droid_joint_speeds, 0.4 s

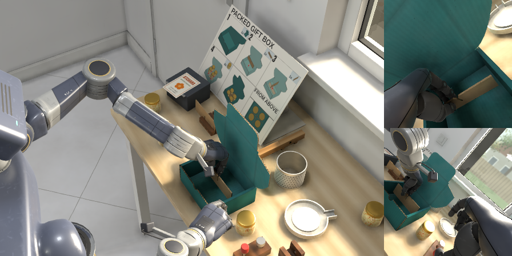R joints 81 103 -110 131 7 -23 90, 452 -189 981, 42 18 -89, 81 37 46, 45, tips 13 5 121, 15 88 122, 6 44 74, -10 40 67, -21 39 60. L joints 15 84 -102 79 48 -69 79, 590 33 861, 1 5 -100, -100 -5 -2, 0, tips 15 -38 125, 24 -52 126, 6 -53 125, -10 -40 63, -22 -39 57. Torso joints 537. Base. Camera 60 -774 2104, 33 59 -74, 86 -50 -1

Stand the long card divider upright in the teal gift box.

[0.00, 0.01, 0.00, 0.00, 0.01, 0.00, 0.00, 0.52, 0.000, 0.000, 0.000, 0.000, 0.000, 0.000, 0.000, 0.000, 0.000, 0.000, 0.000, 0.000, 0.000, 0.000, 0.000, -0.02, -0.10, -0.07, -0.07, -0.10, 0.08, 0.05, 1.00, 0.000, 0.000, 0.000, 0.000, 0.000, 0.000, 0.000, 0.000, 0.000, 0.000, 0.000, 0.000, 0.000, 0.000, 0.000, -0.002, 0.000, 0.000, 0.000]
